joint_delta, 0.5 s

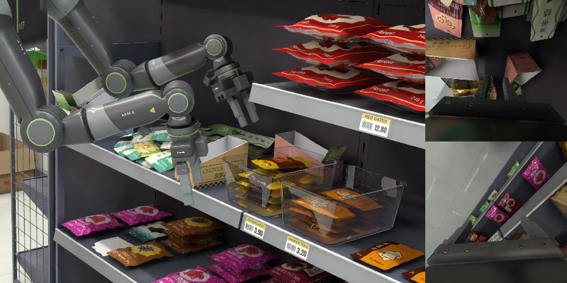R joints 26 2 85 8 -99 10, 576 -184 793, 18 10 -98, 2 99 11, 110. L joints 36 5 81 15 -87 -38, 675 161 880, 46 -21 -87, 70 68 21, 30. Torso joints 725. Camera 747 -1667 1287, -9 96 -25, 99 10 5

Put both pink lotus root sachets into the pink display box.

R501500499500501500500 L405479620515354418500
